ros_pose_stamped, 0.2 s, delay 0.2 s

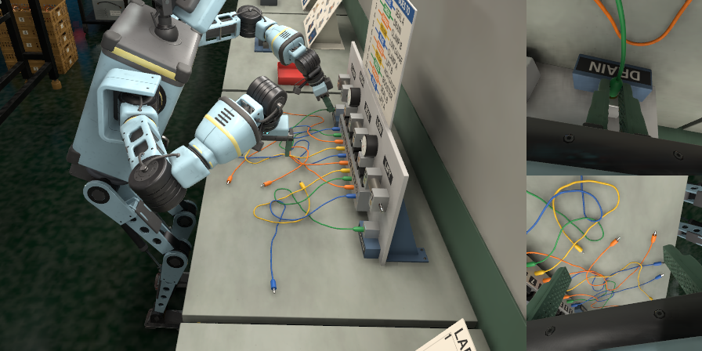R 404 -342 238, 0 34 -94, -100 0 0, 110. L 662 218 67, 49 -1 -87, 2 100 0, 12. Base. Camera 387 -1340 912, 1 80 -60, 100 0 2
right_pose: {position: {x: 0.4038, y: -0.3423, z: 0.2383}, orientation: {x: -0.695, y: 0.697, z: 0.123, w: 0.122}}
right_gripper: {position: 0.1099}
left_pose: {position: {x: 0.6621, y: 0.2179, z: 0.0666}, orientation: {x: 0.008, y: 0.967, z: -0.004, w: 0.255}}
left_gripper: {position: 0.0123}
base: {forward: 0.0000, left: 0.0000, turn_left: 0.000}

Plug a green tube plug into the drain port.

right_pose: {position: {x: 0.4051, y: -0.3424, z: 0.2379}, orientation: {x: -0.695, y: 0.698, z: 0.124, w: 0.121}}
left_pose: {position: {x: 0.6670, y: 0.2179, z: 0.0673}, orientation: {x: 0.008, y: 0.966, z: -0.005, w: 0.260}}
left_gripper: {position: 0.0004}
base: {forward: 0.0001, left: 0.0000, turn_left: 0.000}
